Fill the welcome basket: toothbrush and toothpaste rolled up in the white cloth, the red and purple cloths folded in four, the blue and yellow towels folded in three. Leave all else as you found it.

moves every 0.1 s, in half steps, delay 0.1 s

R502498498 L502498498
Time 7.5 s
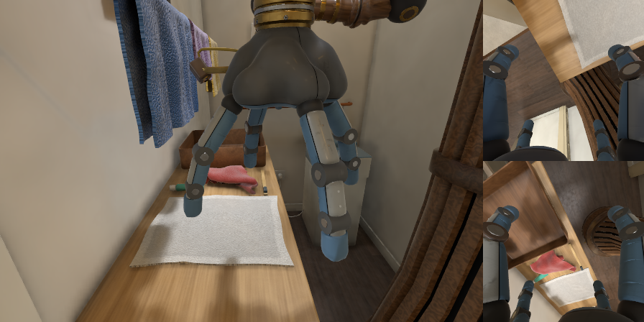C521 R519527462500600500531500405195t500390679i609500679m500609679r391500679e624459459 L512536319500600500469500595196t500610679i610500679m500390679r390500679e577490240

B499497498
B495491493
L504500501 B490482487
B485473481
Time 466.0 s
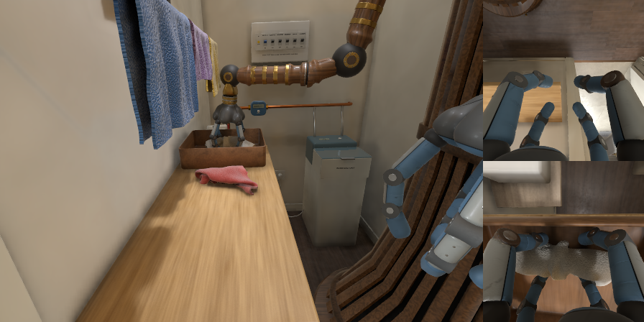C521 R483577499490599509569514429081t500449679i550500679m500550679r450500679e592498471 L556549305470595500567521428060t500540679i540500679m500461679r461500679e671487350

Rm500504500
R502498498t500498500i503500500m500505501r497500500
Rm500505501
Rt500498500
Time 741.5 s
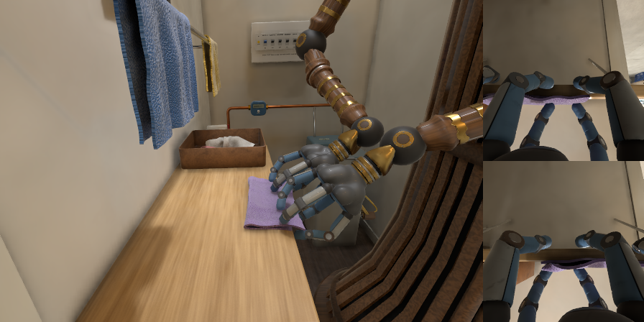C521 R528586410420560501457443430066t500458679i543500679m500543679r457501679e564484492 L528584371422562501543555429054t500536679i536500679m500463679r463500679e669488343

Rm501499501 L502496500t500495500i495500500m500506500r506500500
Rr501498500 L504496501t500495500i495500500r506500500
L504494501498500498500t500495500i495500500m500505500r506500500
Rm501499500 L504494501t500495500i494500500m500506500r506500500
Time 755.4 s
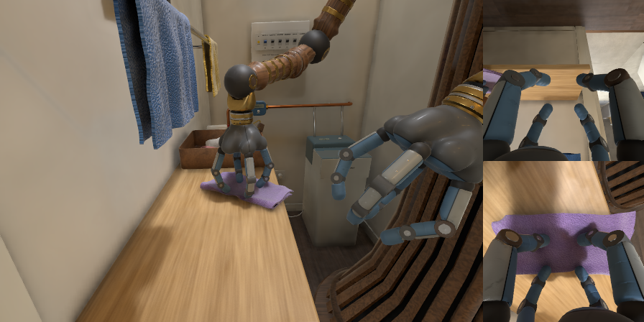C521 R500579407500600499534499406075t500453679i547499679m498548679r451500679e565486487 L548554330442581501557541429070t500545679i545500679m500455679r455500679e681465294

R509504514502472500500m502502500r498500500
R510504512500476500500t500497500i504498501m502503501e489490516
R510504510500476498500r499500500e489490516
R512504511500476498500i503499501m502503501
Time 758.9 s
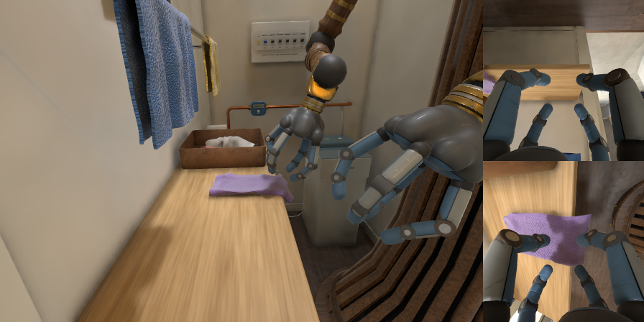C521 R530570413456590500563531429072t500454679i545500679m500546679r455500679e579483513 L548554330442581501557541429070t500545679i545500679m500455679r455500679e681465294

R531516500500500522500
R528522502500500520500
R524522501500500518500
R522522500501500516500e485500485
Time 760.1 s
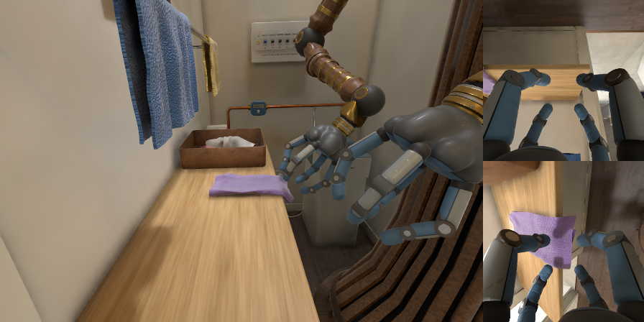C521 R538578413436577500554546429072t500454679i545500679m500546679r455500679e567481506 L548554330442581501557541429070t500545679i545500679m500455679r455500679e681465294

hold
hold
R502500500
hold
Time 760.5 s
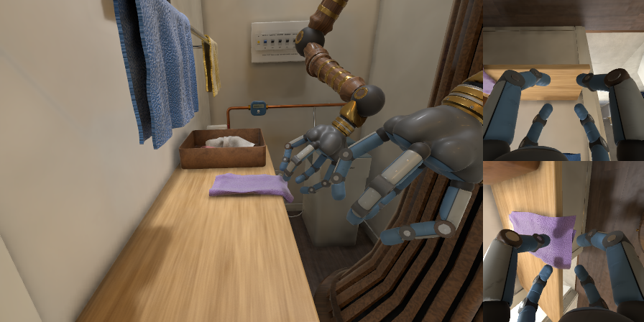C521 R538578413436577500554545429072t500454679i545500679m500546679r455500679e567481506 L548554330442581501557541429070t500545679i545500679m500455679r455500679e681465294

hold
R502500500502502502500t500498500i503500500m500502500r497500500
R502502498503504505500m500503500
R502504498505504505500t500496500i505500500m500505500r495500500
R502506498505504507500t500498500i502500500m500503500r497500500
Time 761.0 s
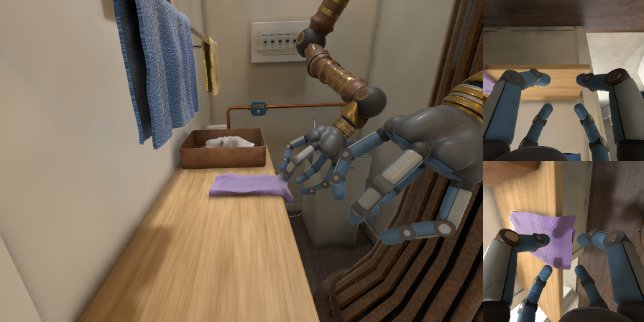C521 R538578413434575503552548429076t500452679i548500679m500548679r452500679e568482504 L548554330442581501557541429070t500545679i545500679m500455679r455500679e681465294

R503506496505506507500t500496500i505500500m500504500r495500500
R503506496507506507500t500498500i502500500m500502500r498500500
R502508498506506509500t500495500i505500500m500505500r495500500
R502508498504504511500t500498500i502500500m500502500r498500500
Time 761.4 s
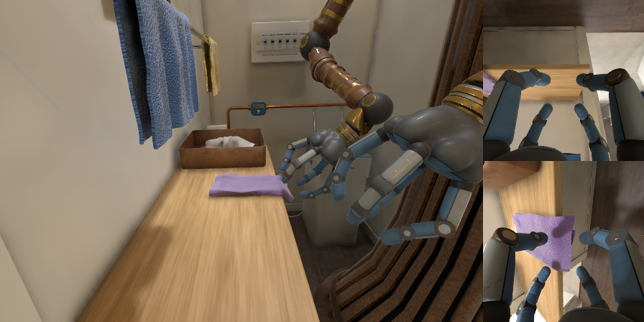C521 R538580412431571509546554429084t500448679i552500679m500552679r448500679e571486498 L548554330442581501557541429070t500545679i545500679m500455679r455500679e681465294

R502508498502504509500t500495500i505500500m500505500r495500500
R504508499502502509500t500498500i502500500m500502500r498500500
R502508502502502511500t500494500i506500500m500506500r494500500
R502508500500500510500t500498500i502500500m500502500r498500500
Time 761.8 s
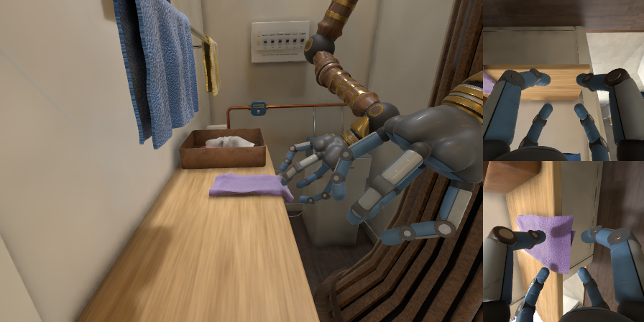C521 R538582412426566512540558430093t500444679i556500679m500556679r444500679e574488494 L548554330442581501557541429070t500545679i545500679m500455679r455500679e681465294

R500510500500500510500t500494500i506500500m500506500r494500500
R498512502500500510500t500498500i502500500m500502500r498500500
R498512502500500510500t500494500i506500500m500506500r494500500
R498510502500500508500t500498500i503500500m500503500r498500500
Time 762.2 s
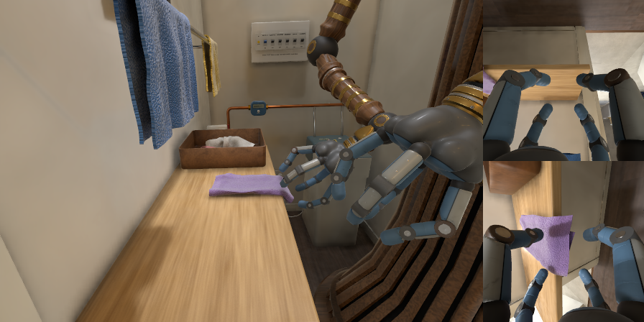C521 R537584412421560513535562430102t500439679i561500679m500561679r439500679e576490491 L548554330442581501557541429070t500545679i545500679m500455679r455500679e681465294

R496506501500500508500t500494500i507500500m500507500r494500500
R493504503498500508500t500496500i505500500
R487504502499500506500
R481502502499500504500i501500500m500501500
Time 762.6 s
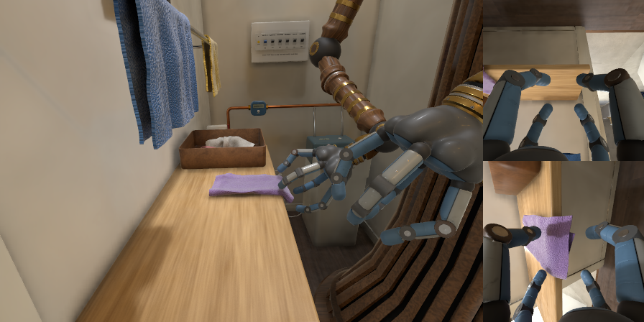C521 R534586412417555513531564430115t500433679i567500679m500567679r433500679e576491489 L548554330442581501557541429070t500545679i545500679m500455679r455500679e681465294

R477500503501500504500
R473500503
R475500501500500502500
R484500501t500501500
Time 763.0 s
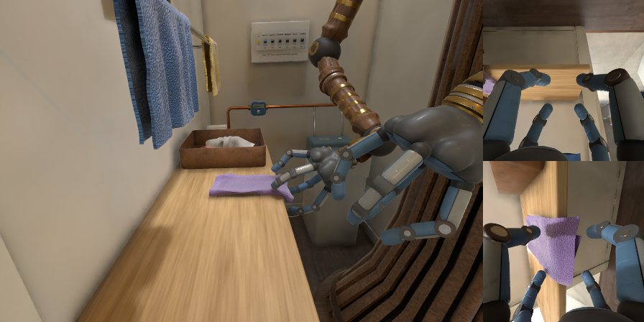C521 R528586412416553513530565430115t500432679i567500679m500567679r433500679e575491488 L548554330442581501557541429070t500545679i545500679m500455679r455500679e681465294

R494498501
hold
hold
Rt500503500i497500500m500497500r503500500
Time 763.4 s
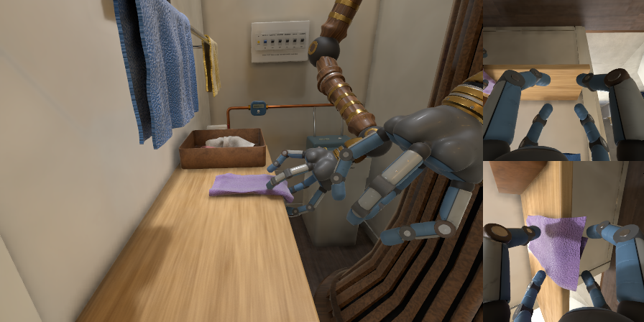C521 R527586412416553513530565430114t500434679i567500679m500567679r433500679e575490488 L548554330442581501557541429070t500545679i545500679m500455679r455500679e681465294

Ri496500499m500496499r504500499
Rt500507499i490500498m500490498r511500498
Rt500501500i499500500m500499500r501500500
Rt500501500i499500501m500499501r500500501
R502496502
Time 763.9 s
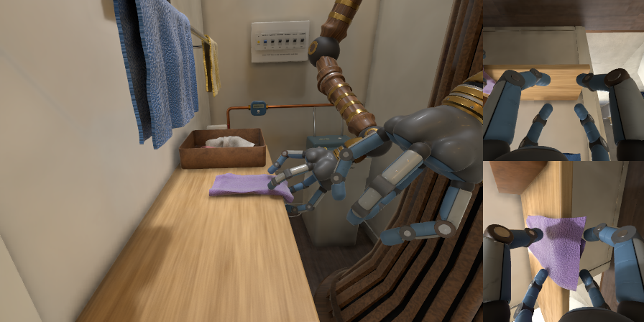C521 R527586412416553513530565430105t500438679i562500679m500562679r438500679e575490488 L548554330442581501557541429070t500545679i545500679m500455679r455500679e681465294

R504496501t500503500i497500500m500497500r502500500
R504496501i496500499m500496499r504500499
R504494501t500506499i491500498m500491498r510500498
R504494503t500503500i497500500m500497500r504500500
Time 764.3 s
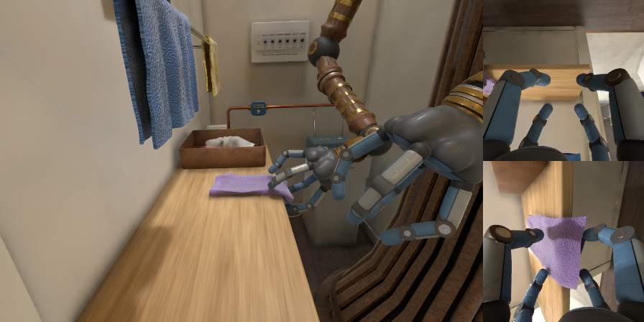C521 R528585412416553513530565430094t500442678i556500678m500556678r444500678e575490488 L548554330442581501557541429070t500545679i545500679m500455679r455500679e681465294

R504494503t500503500i496500500m500496500r504500500
R504494501t500501501i500500501m500500501r500500501
R504496501t500501500i499500500m500499500r501500500
R504496501t500505499i493500499m500493499r508500499
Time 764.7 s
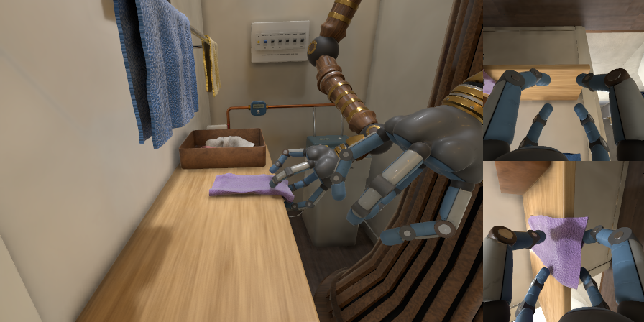C521 R528584412416553513530565430092t500444679i555500678m500555678r445500679e574490489 L548554330442581501557541429070t500545679i545500679m500455679r455500679e681465294

R504496503t500504500i496500500m500496500r503500500
Rt500504499i495500499m500495499r505500499
Rt500500501i501500501m500501501r499500501
Rt500502500i497500500m500497500r504500500
Rt500506499i491500498m500491498r510500498
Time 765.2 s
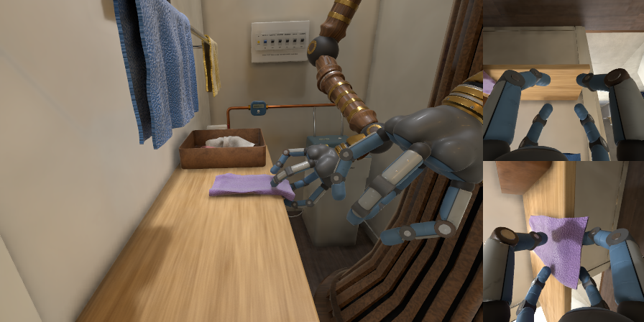C521 R528584412416553513530565430083t500448679i551500678m500551678r450500678e574490489 L548554330442581501557541429070t500545679i545500679m500455679r455500679e681465294

Rt500500501i501500500m500501500r498500500
Rt500498501i504500501m500504501
hold
hold
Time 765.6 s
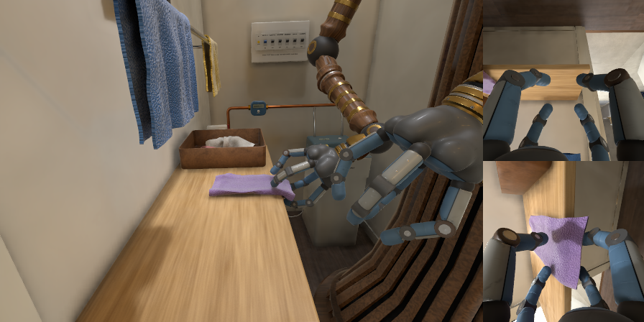C521 R528584412416553513530565430083t500449679i551500678m500551679r449500678e574490489 L548554330442581501557541429070t500545679i545500679m500455679r455500679e681465294

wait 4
Rt500497499i503500500m500503500r497500500
R502500500
R502502500t500496500i505500500m500504500r496500500
Ri503500500
R502502502t500496500i504500500m500505500r496500500
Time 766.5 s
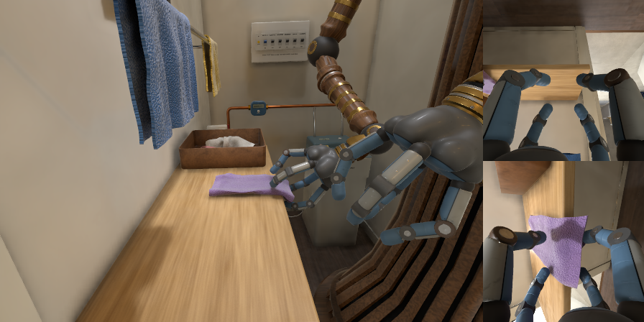C521 R528584412416553513530565430092t500444679i556500679m500556679r444500678e575490489 L548554330442581501557541429070t500545679i545500679m500455679r455500679e681465294

R502504502498500502500t500497500m500503500
R504504501t500495500i505500500m500505500r495500500
R504504501t500497500i503500500m500503500r497500500
Rt500495500i505500500m500505500r495500500
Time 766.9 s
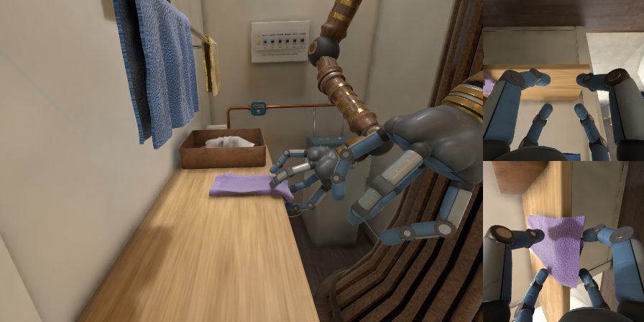C521 R529585412416552513529564429101t500440679i560500679m500560679r440500678e575490488 L548554330442581501557541429070t500545679i545500679m500455679r455500679e681465294

R502502502t500497500i503500500m500503500r497500500
R502504502t500495500i506500500m500506500r494500500
R500506500t500498500i503500500m500503500r497500500
R500506500t500495500i506500500m500506500r494500500
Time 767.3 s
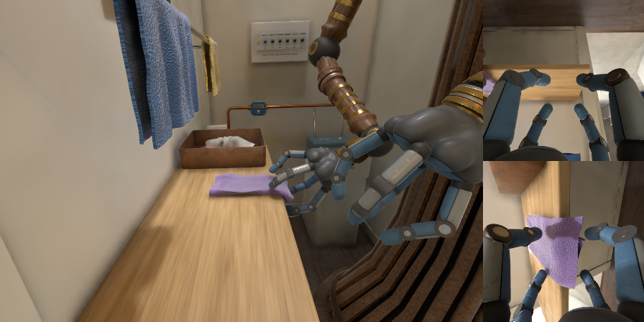C521 R528586412416552513529564429111t500435679i565500679m500565679r435500678e575491488 L548554330442581501557541429070t500545679i545500679m500455679r455500679e681465294

R500504502500500502500t500497500i503500500m500503500r497500500
R500504502t500494500i506500500m500506500r494500500
R500506502t500497500i502500500m500502500r497500500
R498504502t500494500i506500500m500506500r494500500
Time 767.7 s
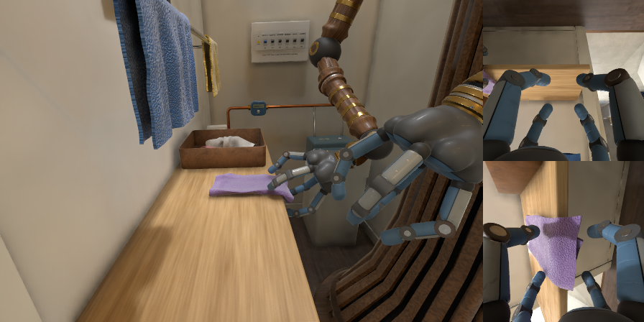C521 R528588412415551513529565429121t500430679i570500679m500570679r430500678e576491487 L548554330442581501557541429070t500545679i545500679m500455679r455500679e681465294

R496500501500500502500
R495500503e508504500
R493500503
R491498502
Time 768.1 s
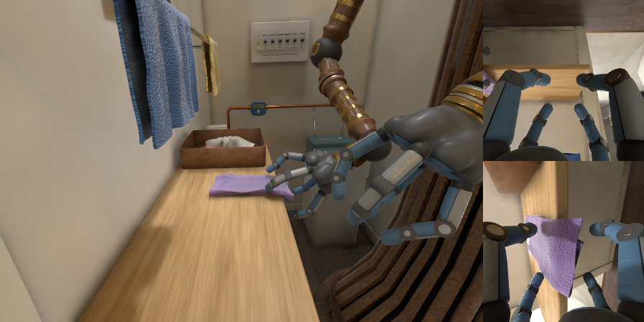C521 R526588412415551513528565429129t500426679i574500679m500574679r426500678e577491487 L548554330442581501557541429070t500545679i545500679m500455679r455500679e681465294

R494498501
R498500502
hold
hold
hold
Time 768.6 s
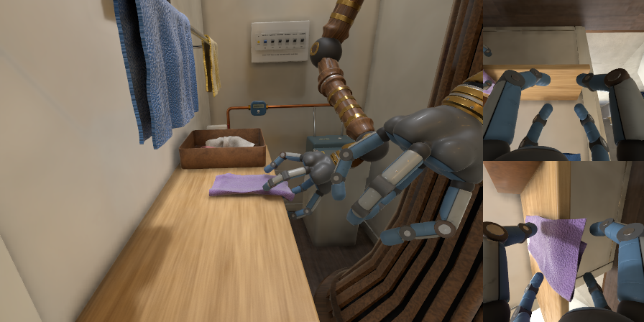C521 R525588412415551513528565429129t500426679i574500679m500574679r426500678e576491487 L548554330442581501557541429070t500545679i545500679m500455679r455500679e681465294

R502498500t500502500i497500500m500497500r503500500
R502496498t500506500i492500500m500492500r508500500
R505496497t500505500i495500500m500495500r504500500
R505496497t500504500i495500500m500495500r505500500
R505496497502502500500i498500500m500498500r502500500
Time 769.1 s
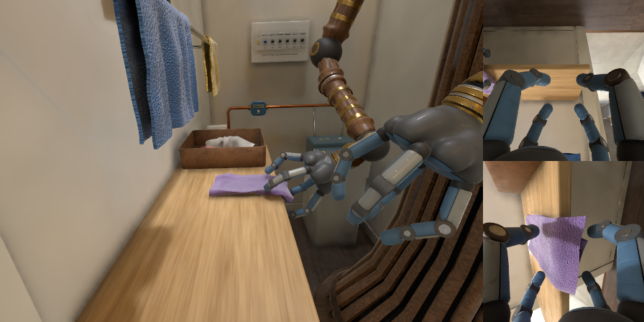C521 R526587411415551513528565429118t500431679i568500679m500568679r431500678e577491486 L548554330442581501557541429070t500545679i545500679m500455679r455500679e681465294

R505494497t500502500i497500500m500497500r503500500
R507494497500500500500t500507499i491500499m500491499r509500499
R505494497t500504500i495500500m500495500r504500500
R504496499t500505500i496500500m500496500r504500500
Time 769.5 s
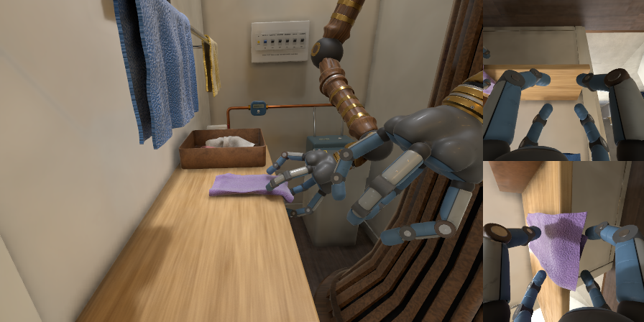C521 R527586410415551514528565430106t500436678i562500678m500562678r438500678e577492486 L548554330442581501557541429070t500545679i545500679m500455679r455500679e681465294

R504496499t500502500i497500500m500497500r503500500
R506496501t500506499i490500499m500490499r510500499
R506494501t500503501i496500501m500496501r503500501
Rt500504501i497500501m500497501r503500501
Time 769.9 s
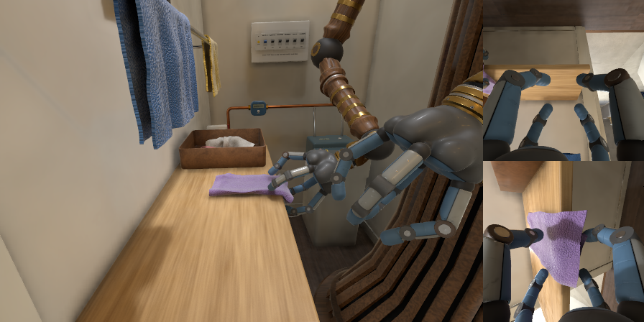C521 R527586410415551513528565430095t500441678i555500678m500555678r444500678e577492486 L548554330442581501557541429070t500545679i545500679m500455679r455500679e681465294

R504496503t500504501i498500501m500497501r503500501
R504496503t500505500i497500500m500497500
R506496501t500503499i495500499m500495499r504500499
R506496501t500507498i489500497m500489497r510500497
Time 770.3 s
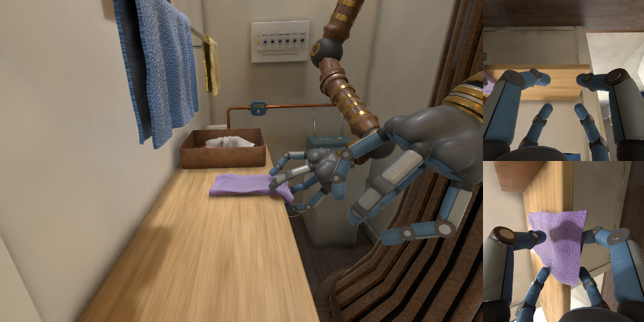C521 R528585410415551514528565430087t500446679i553500679m500553679r447500679e577492486 L548554330442581501557541429070t500545679i545500679m500455679r455500679e681465294

Rt500505500i495500500m500495500r504500500
R504496503i498500501r503500501
R506496501t500503501i498500501m500498501r501500501
R506496501t500504500r504500500
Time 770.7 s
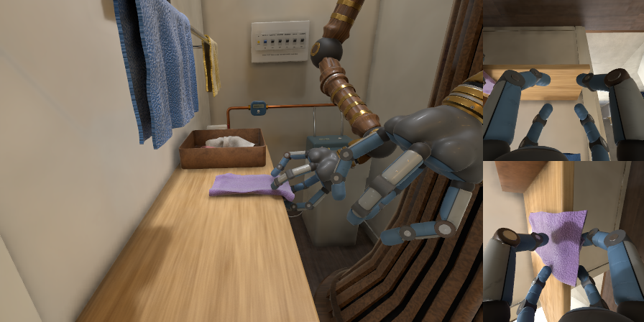C521 R529584410415551513528565430075t500452679i546500679m500546679r452500678e577492486 L548554330442581501557541429070t500545679i545500679m500455679r455500679e681465294

R506496501t500502499r502500499
R504494503t500505499i491500498m500492498r509500498
R504494503t500504500i496500500m500496500r503500500
R504496501500500498500t500503501i497500501m500497501r502500501
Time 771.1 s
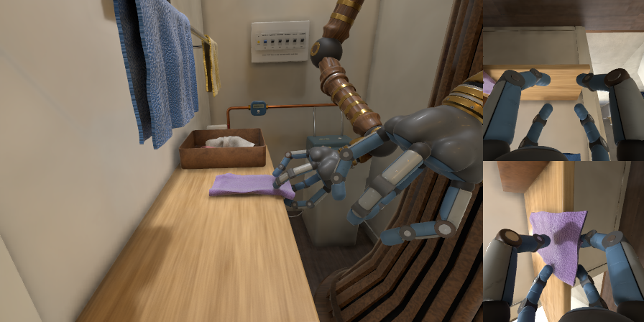C521 R529583410415551513528565430064t500457678i541500678m500541678r458500677e577491487 L548554330442581501557541429070t500545679i545500679m500455679r455500679e681465294

R506496501t500503501i498500501m500498501r501500502
Rt500504501i496500501m500496501r503500501
R506496501t500505500i495500500m500495500r504500500
R506496501t500505500i495500500m500495500r505500500
